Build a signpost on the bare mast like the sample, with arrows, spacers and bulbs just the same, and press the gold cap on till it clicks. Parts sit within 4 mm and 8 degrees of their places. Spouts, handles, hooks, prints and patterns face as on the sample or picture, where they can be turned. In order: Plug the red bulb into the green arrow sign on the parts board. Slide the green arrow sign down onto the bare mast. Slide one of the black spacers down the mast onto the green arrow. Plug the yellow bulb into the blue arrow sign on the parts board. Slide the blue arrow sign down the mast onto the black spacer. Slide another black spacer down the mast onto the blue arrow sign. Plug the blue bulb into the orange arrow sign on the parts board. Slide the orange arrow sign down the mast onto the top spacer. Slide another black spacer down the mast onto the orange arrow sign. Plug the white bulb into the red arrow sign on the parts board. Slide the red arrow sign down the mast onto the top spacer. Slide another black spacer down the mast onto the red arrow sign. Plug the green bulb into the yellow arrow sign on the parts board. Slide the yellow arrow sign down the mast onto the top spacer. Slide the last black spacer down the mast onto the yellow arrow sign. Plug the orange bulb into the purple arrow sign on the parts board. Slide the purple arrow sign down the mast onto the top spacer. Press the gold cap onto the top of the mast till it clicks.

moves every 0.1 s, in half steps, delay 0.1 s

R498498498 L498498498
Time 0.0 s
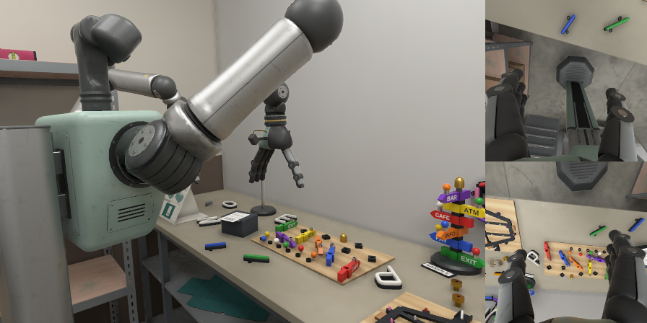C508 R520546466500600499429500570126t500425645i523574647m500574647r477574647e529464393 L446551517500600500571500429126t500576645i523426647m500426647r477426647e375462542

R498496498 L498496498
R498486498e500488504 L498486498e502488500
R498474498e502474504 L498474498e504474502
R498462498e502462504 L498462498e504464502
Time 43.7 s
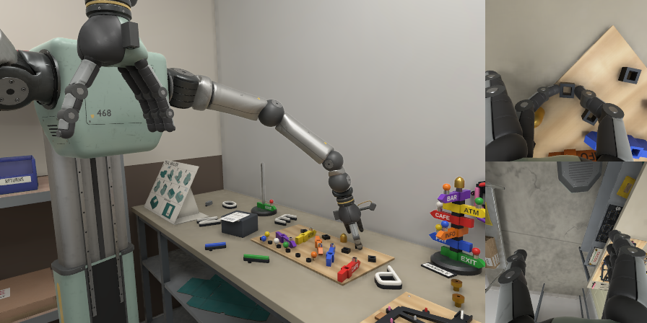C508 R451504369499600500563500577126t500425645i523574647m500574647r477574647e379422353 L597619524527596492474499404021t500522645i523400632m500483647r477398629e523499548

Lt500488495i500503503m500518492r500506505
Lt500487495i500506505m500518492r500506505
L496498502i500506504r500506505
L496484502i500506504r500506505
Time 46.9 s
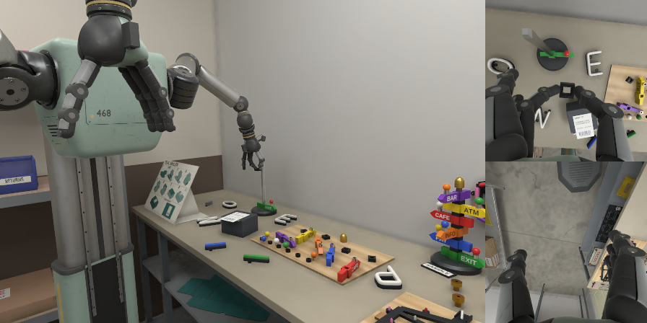C508 R452504369499600500563501577126t500425645i523574647m500574647r477574647e380422353 L514561628522596516559500419020t500521645i523421644m500484646r477420645e442446593

L502462576502488500500e522500501
L503474548500492500500
L501484528
L498492514502498500500
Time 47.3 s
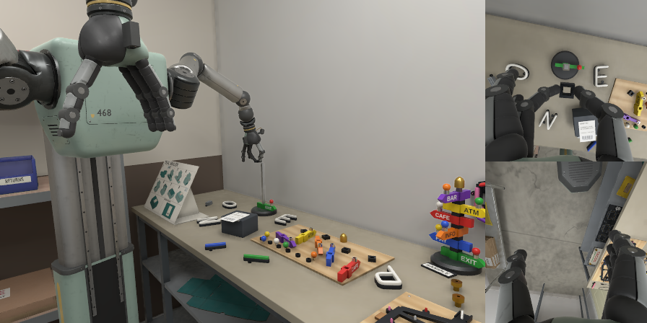C508 R452504369499600500563501577126t500425645i523574647m500574647r477574647e380422353 L515553645520596518566500425020t500521645i523421644m500484646r477420645e446445593

L496492508
hold
L498498502
hold
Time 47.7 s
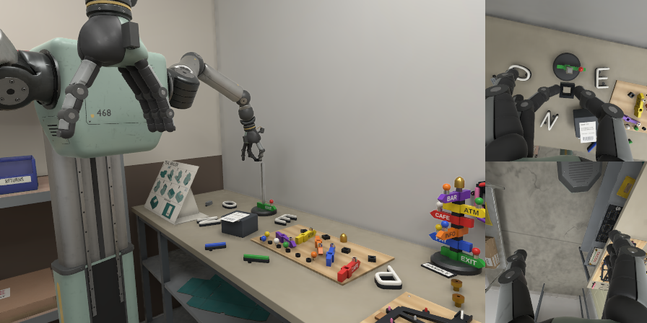C508 R452504369499600500563500577126t500425645i523574647m500574647r477574647e380422353 L515552647520596519566501425020t500521645i523421644m500484646r477420645e447445593

hold
hold
hold
hold
L506498506
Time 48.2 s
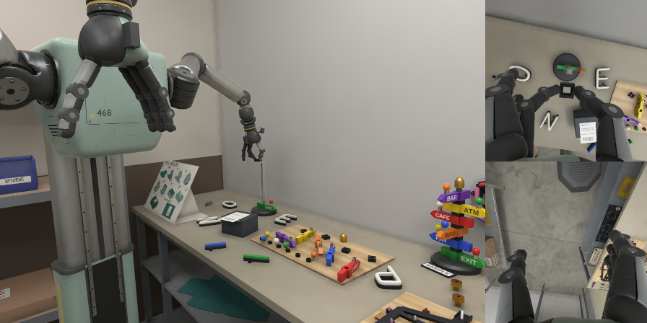C508 R452504369499600500563501577126t500425645i523574647m500574647r477574647e380422353 L515553647520596519566501425020t500521645i523421644m500484646r477420645e447445593

L516500514
L524504517500502498500
L524506517
L514512512
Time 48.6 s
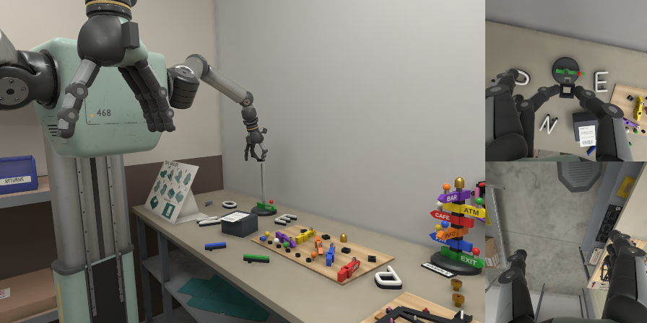C508 R452504369499600500563500577126t500425645i523574647m500574647r477574647e380422353 L520553650521596519566500425020t500521645i523421644m500484646r477420645e451447594

L504516504
L498518502
L496516500500500498500
L498508498
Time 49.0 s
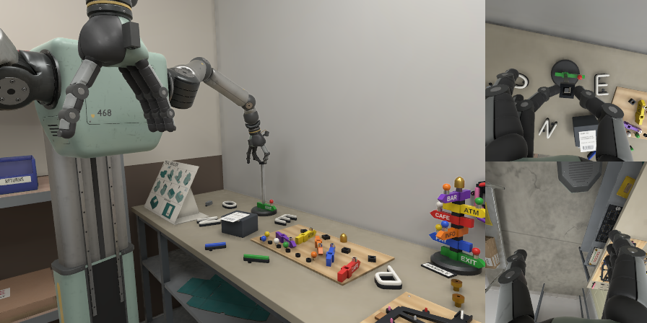C508 R452504369499600500563500577126t500425645i523574647m500574647r477574647e380422353 L521557651521596519566500424020t500521645i523421644m500484646r477420645e454450594

hold
hold
hold
hold
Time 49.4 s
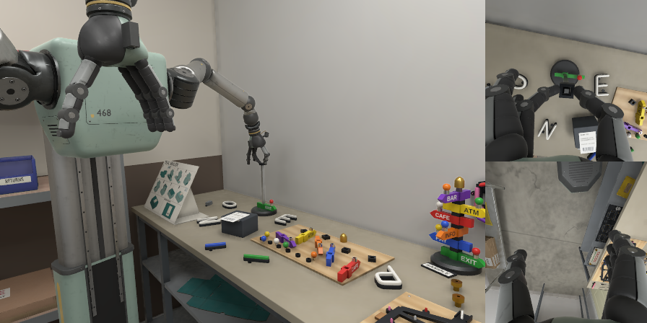C508 R452504369499600500563501577126t500425645i523574647m500574647r477574647e380422353 L521558651522596519566500424020t500521644i523421644m500483646r477420645e454451595

L496512500502502498500t500496499i500499500r500499499
L496526500504502494500i500498499r500498499
L496534500510502488500i500497499m500508497r500497498e470526509
L494540498515500482500t500497499i500497498m500507498r500496498e452530509
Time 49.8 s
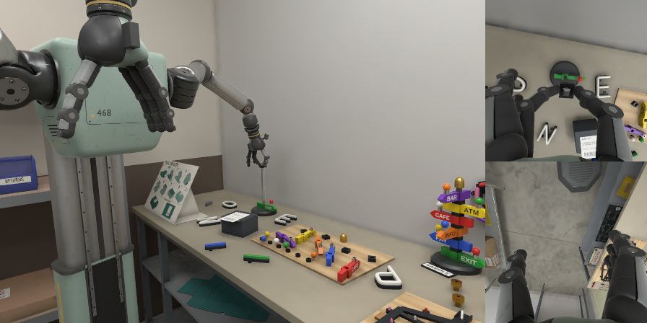C508 R452504369499600500563500577126t500425645i523574647m500574647r477574647e380422353 L522562651525595521565500424020t500521645i523419644m500483646r477419644e453452595

L494550498519500477500i500496498e454536509
L494556498521500475500r500497498e472530507
L494562496523500473500i500497498m500506498r500497498e488530506
L496560496523500473500i500498499e488538506
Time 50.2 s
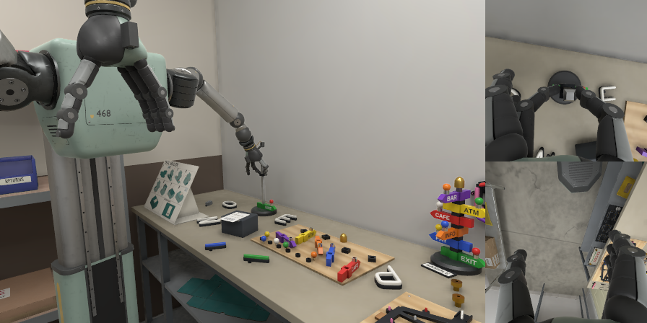C508 R451504369499600500563500577126t500425645i523574647m500574647r477574647e380422353 L521573651540585534565500424020t500521645i523415642m500484646r477416642e445459597

L496556496521500473500i500498499r500498499e496550508
L496552496519500477500i500498499r500498499e502550506
L496548496514500484500e506556506
L496548498510500488500e488564504
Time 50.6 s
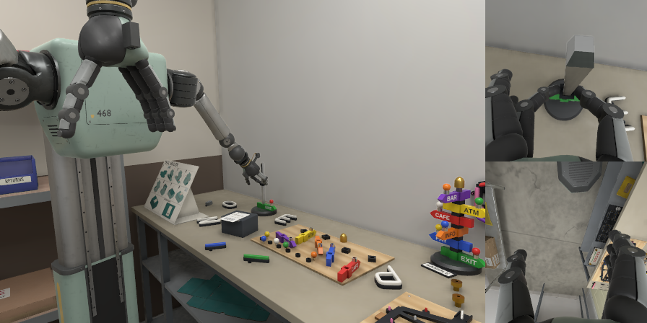C508 R452504369499600500563501577126t500425645i523574647m500574647r477574647e380422353 L521586651554571546565500424020t500521645i523413640m500484646r477413640e444469599

L498550498e468578499
L498552496e454588493
L498550496e456584487
L498552496e472578485
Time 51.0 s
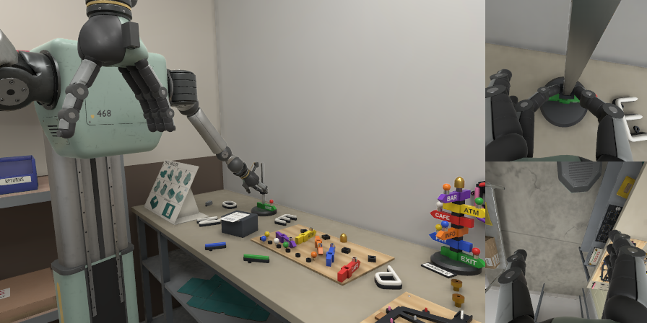C508 R452504369499600500563500577126t500425645i523574647m500574647r477574647e380422353 L521597651556567548565500424020t500521645i523413640m500483646r477413640e438485598

L498552496t500495499i500501501m500508498r500501501e475576481
L500548496i500503502m500509497r500503502e483570480
L498536496t500494498i500506503m500511496r500506503e492552484
L498524496t500494498m500513495r500506503e496532488
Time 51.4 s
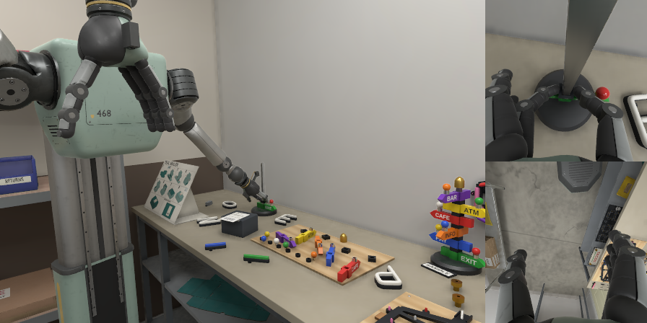C508 R452504369499600500563501577126t500425645i523574647m500574647r477574647e380422353 L521608651556567549565500424020t500520645i523414641m500483646r477414641e433502594

L498512496498502500500t500493498i500505502m500514495r500506503e498516494
Lt500494498i500504502
hold
Lr500502501
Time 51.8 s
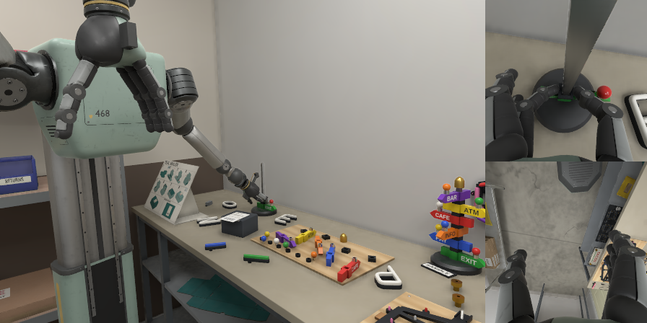C508 R451504369499600500563500577126t500425645i523574647m500574647r477574647e380422353 L521608651557566548565499424019t500519644i523420644m500482646r477421644e432506593

Lt500496499m500511497
L498504498t500499500m500504499r500499500
L498500500t500501500i500499499m500499500
L498498500e508488506
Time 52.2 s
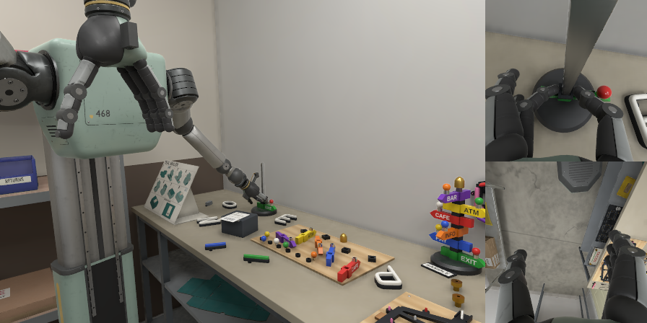C508 R451504369499600500563500577126t500425645i523574647m500574647r477574647e380422353 L521608651557566548565499424020t500520644i523421645m500482646r477421645e432505593

Lt500501500
Lt500502500m500499500
Lt500504500m500497500
Lt500508500i500492497m500493500r500493496
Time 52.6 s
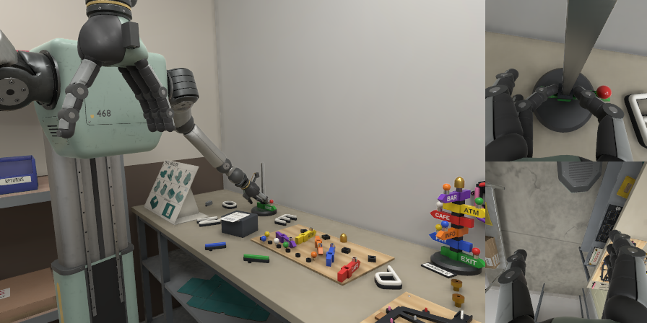C508 R452504369499600500563501577126t500425645i523574647m500574647r477574647e380422353 L521608651557567548565500424023t500521644i523420644m500480646r477420645e433504594

L496496500t500510501i500485492m500492500r500488493
L492484494500500502500t500510501i500486492m500492500r500483489e498476506
L484468488i500488492r500487491e494452512
L471456477t500500501i500490492m500500501r500489492e488432514
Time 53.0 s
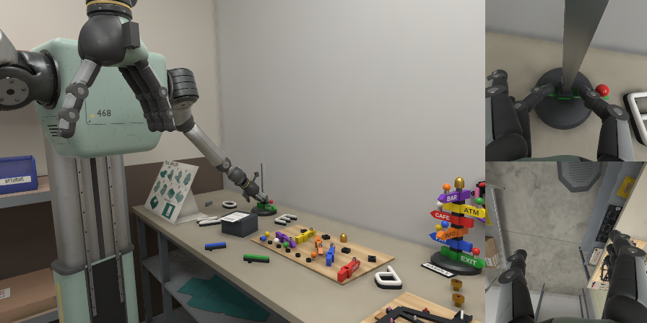C508 R452504369499600500563501577126t500425645i523574647m500574647r477574647e380422353 L520606650556567548565500424040t500530645i523406637m500472646r477407637e433502594

L459450465498500500500t500497500m500502500e488420514
L461452461498502502500r500496496e490422510
L475464459498504504500i500498498r500498498e504438508
L497476448496508506500m500501500e524440507
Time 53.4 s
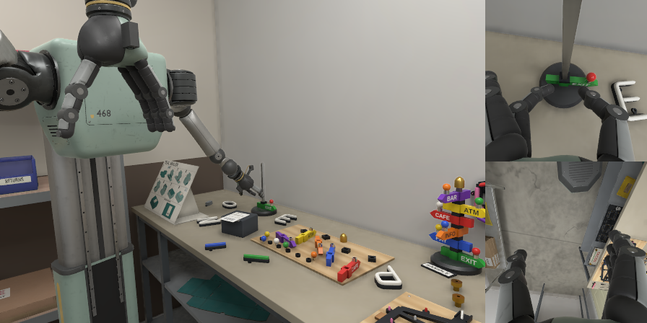C508 R451504369499600500563500577126t500425645i523574647m500574647r477574647e380422353 L513597642556569547564500423038t500529645i523399630m500473647r477399630e430486597

Re502498500 L516486438492514508500i500499499e554440510
L536490419488522514500e592428507
L545494403487528520500e600434501
L551498393487530522500e584454496
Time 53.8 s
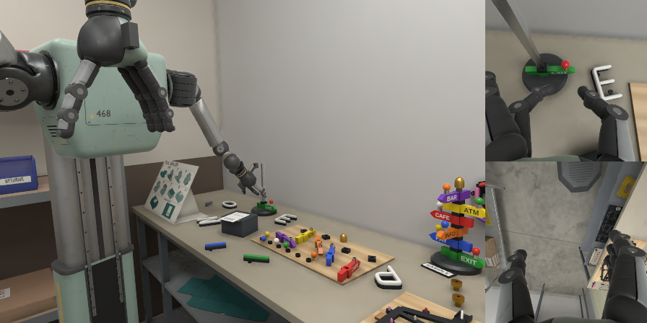C508 R451504369499600500563501577126t500425645i523574647m500574647r477574647e380422353 L518595626554577534553500415037t500528645i523398629m500474647r477398629e442472599

L553498392487532524500e568474494
L555502390489536528500e574482490
L551508393489538530500e584490486
L543516389491538532500e584506484
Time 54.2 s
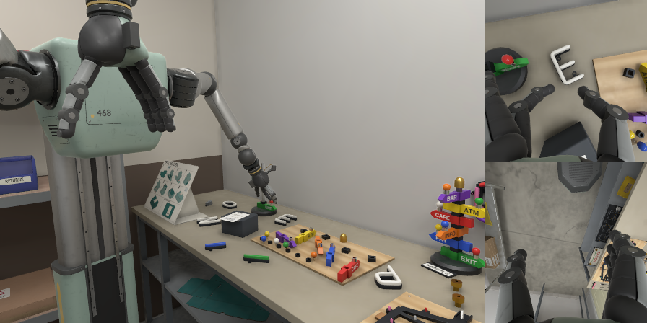C508 R452504369499600500563501577126t500425645i523574647m500574647r477574647e380422353 L530596601544589514530501405037t500528645i523398629m500474647r477398629e459464597

L533520389493538534500e580516482
L513524388495540534500
L489526392499538532500
L463528399501534530500
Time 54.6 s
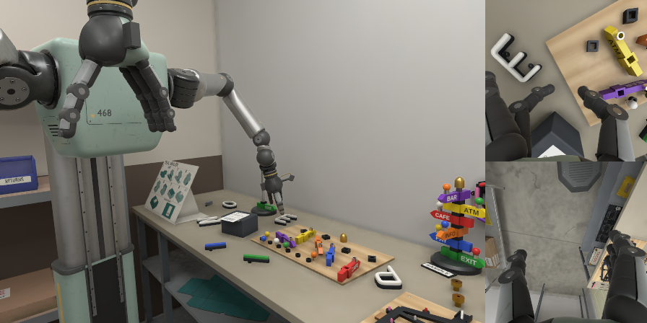C508 R452504369499600500563501577126t500425645i523574647m500574647r477574647e380422353 L534602577522598500501500400037t500528645i523398629m500474647r477398629e477467593

L445528404503532528500
L440524420503526522500e541528481
L444520440502518516500
L459512461502512510500
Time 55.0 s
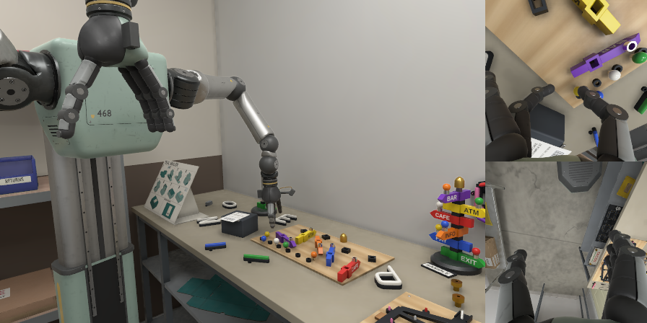C508 R452504369499600500563500577126t500425645i523574647m500574647r477574647e379422353 L523608557503600499479500402037t500528645i523398629m500474647r477398629e489472588

L475506479502506506500
L488502488
L492500492500502502500
L494500496
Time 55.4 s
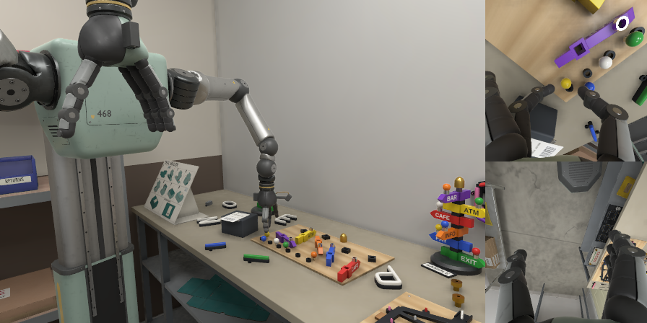C508 R452504369499600500563501577126t500425645i523574647m500574647r477574647e379422353 L518609553499600501475500403037t500528645i523398629m500474647r477398629e493474586

hold
L496498500
hold
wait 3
L498512502500500498500t500497500m500503500
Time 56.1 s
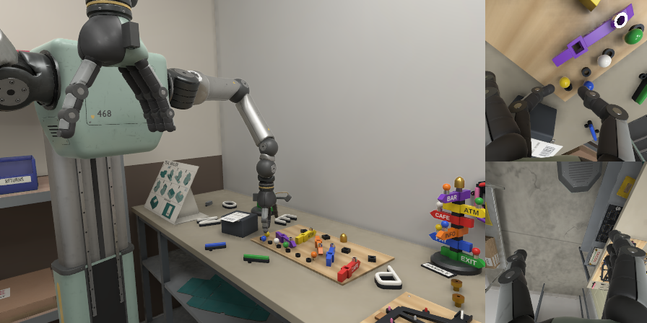C508 R452504369499600500563501577126t500425645i523574647m500574647r477574647e379422353 L518610552498600501475500403037t500528645i523398629m500474647r477398629e493474586

L498524504498500496500m500505499
L498528504t500486496i500504503m500521493r500503503
L496522502t500498500i500499500m500502500r500499500
L498512500t500495499i500499500m500505499r500501500
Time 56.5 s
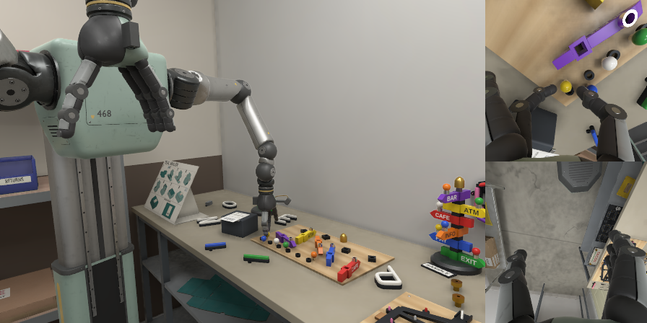C508 R452504369499600500563500577126t500425645i523574647m500574647r477574647e379422353 L518614553500600500475500403025t500524644i523398630m500481645r477398630e495476585

Lt500503502m500492504r500499499
Lm500495502r500498498
hold
Li500498498
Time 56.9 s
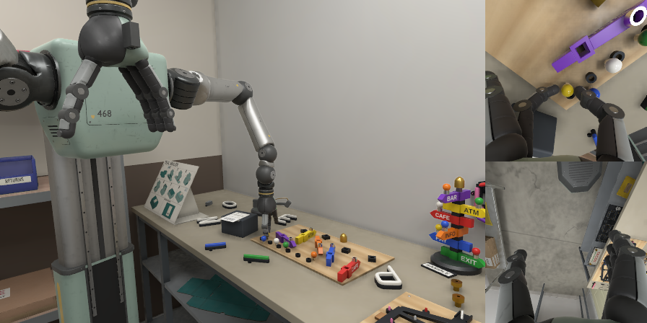C508 R452504369499600500563501577126t500425645i523574647m500574647r477574647e379422353 L518616553500600500475500403024t500522645i523399630m500480646r477400632e496477584

Lt500498500i500498498m500502500r500498498
Lt500495500m500505500
Lt500494500
Lt500495500m500505500
Lt500495500m500505500
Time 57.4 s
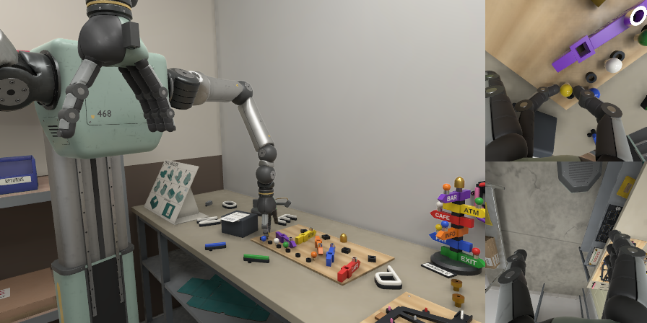C508 R452504369499600500563501577126t500425645i523574647m500574647r477574647e379422353 L518616553500600500475500403019t500519645i523399631m500483647r477400632e496477584

Lt500494498i500498498m500510497
Lt500481491i500501501m500528485r500500499
Lt500470483i500504503m500543471r500503502
L496496498t500468480i500506505m500545466r500505504
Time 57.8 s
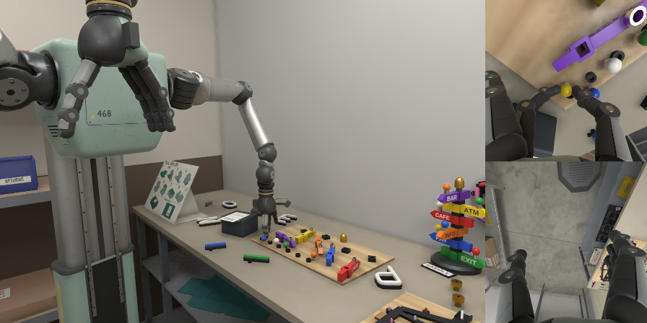C508 R452504369499600500563501577126t500425645i523574647m500574647r477574647e379422353 L518616553500600500475500403014t500517645i523401632m500485646r477402633e496477584

L496484498t500468481i500507505m500546467r500505504
L498470500502498500500i500506505r500503502
L498456498i500506504r500502502
L502446496500496498500t500473486i500507504m500541474r500503502
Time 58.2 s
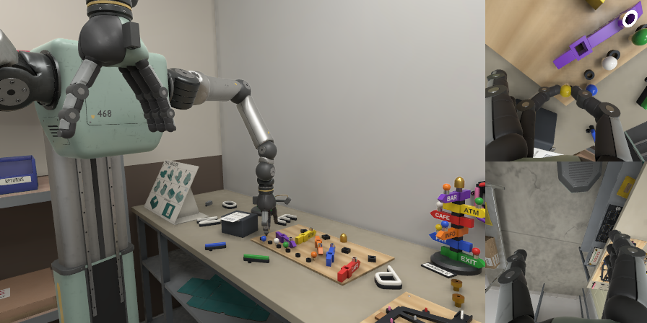C508 R452504369499600500563501577126t500425645i523574647m500574647r477574647e379422353 L518613553500600500475500403013t500515644i523407637m500485646r477409639e494475585

L516450490500490498500t500479490i500507504m500534481r500505503
L529460481502480500500t500484494i500507504m500526488
L551466471502470502500t500486494i500507504m500524489r500501500
L573468462502460502500t500485494r500496498
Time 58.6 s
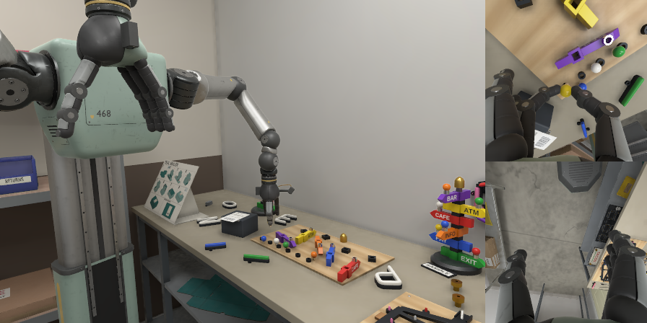C508 R451504369499600500563500577126t500425645i523574647m500574647r477574647e379422353 L523602550500600501486501401014t500516644i523416643m500485646r477417644e490472587

L585470456502452502500t500481492i500502501m500529485
L593472451502446502500t500478489m500533481r500494496
L593480451502442502500t500475487m500537477
L591488447502440500500t500472485m500541473
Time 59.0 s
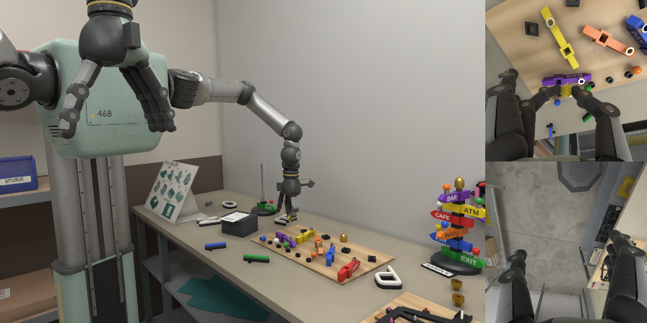C508 R452504369499600500563501577126t500425645i523574647m500574647r477574647e380422353 L542596540498600502524502403013t500516644i523420644m500485646r477415643e500477582

L586500442502440500500t500469482i500501500m500544468
L578510436502442500500t500468481m500546466e568530426
L566520428502442500500
L554524424502446500500i500502501
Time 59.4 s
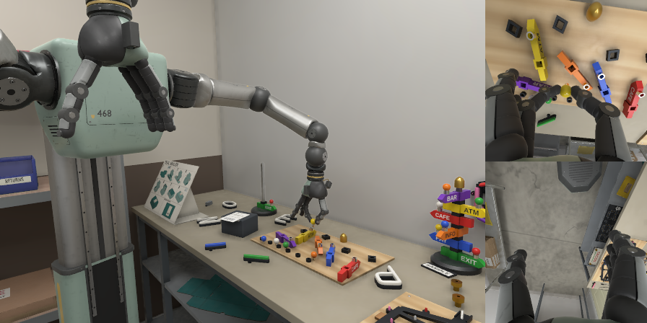C508 R452504369499600500563501577126t500425645i523574647m500574647r477574647e379422353 L561597527496600501564504423012t500515644i523421645m500485646r477416643e514485568

L532528429502456500500
L518524439502466498500
L509516458502476498500t500471484i500501500m500544470
L503508476500488498500t500476488i500502501m500537478r500497498
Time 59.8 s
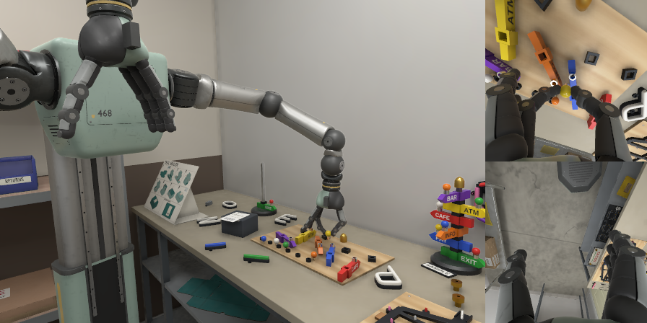C508 R452504369499600500563500577126t500425645i523574647m500574647r477574647e379422353 L568603512495600502584505447012t500515644i523422645m500485646r477416643e523491553

L500504488500494498500t500482492i500504501m500530485r500498499
L498502494t500486494m500524489r500497498
L498500494500498500500i500501500r500496497
Li500498499r500496497
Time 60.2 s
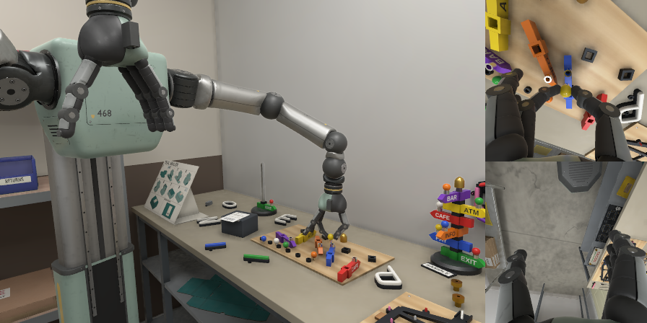C508 R452504369499600500563501577126t500425645i523574647m500574647r477574647e379422353 L569605510496600502587505451014t500516644i523426647m500485646r477416643e524492550

L496498498502500500500
hold
hold
Li500498499r500494496
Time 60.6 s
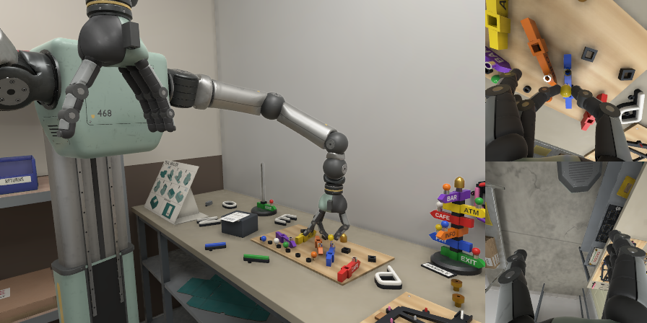C508 R452504369499600500563501577126t500425645i523574647m500574647r477574647e379422353 L569605509495600502587505451014t500516644i523424646m500485646r477417644e525493549

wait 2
L502498508
L506500516
L507502518500500498500
L505504518
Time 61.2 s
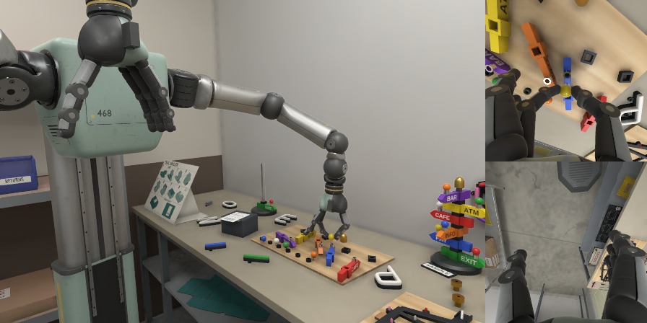C508 R452504369499600500563500577126t500425645i523574647m500574647r477574647e379422353 L570605511495600502587505451014t500516644i523423645m500485646r477416643e525493549

L502504514
L500506506
L500510500
L498514500
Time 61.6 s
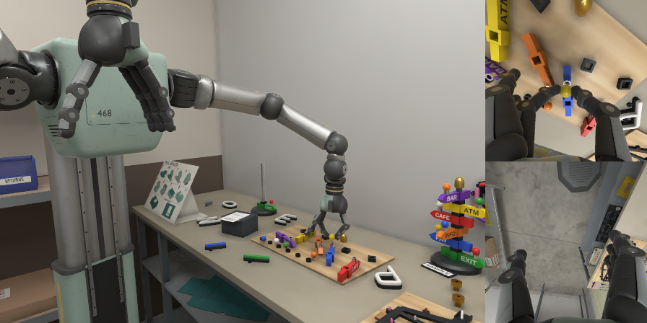C508 R452504369499600500563501577126t500425645i523574647m500574647r477574647e379422353 L571607514496600502587505451014t500516644i523423645m500485646r477416643e524493550

L498510500
hold
Lt500482492m500529485
Lt500478490m500534481
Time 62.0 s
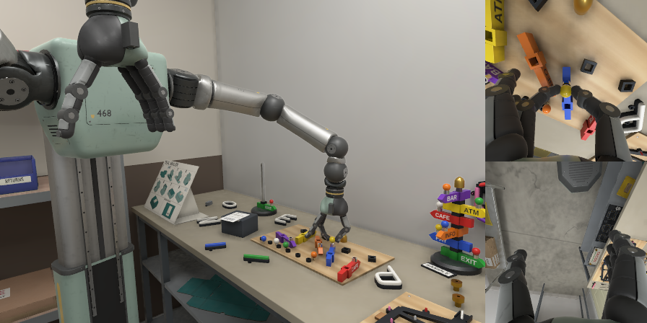C508 R452504369499600500563500577126t500425645i523574647m500574647r477574647e379422353 L571609514496600502587504451014t500516644i523423645m500485646r477416643e524494549

Lt500474487m500540475
L496506500t500471484m500543470
L496512500t500469482m500546466
L496512500
